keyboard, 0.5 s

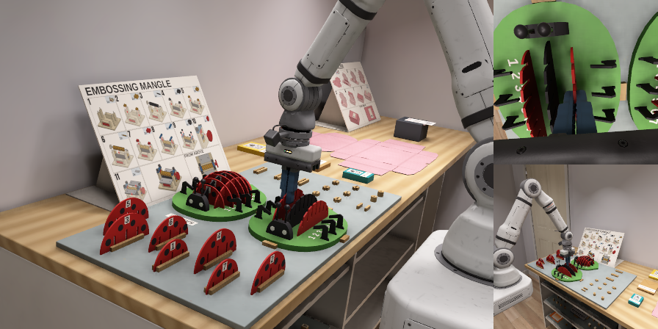R 125 381 1072, 0 100 -1, -85 0 53, 2. Base. Camera 459, 3 28 96, 100 -10 0

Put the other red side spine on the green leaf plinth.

> f12 x2
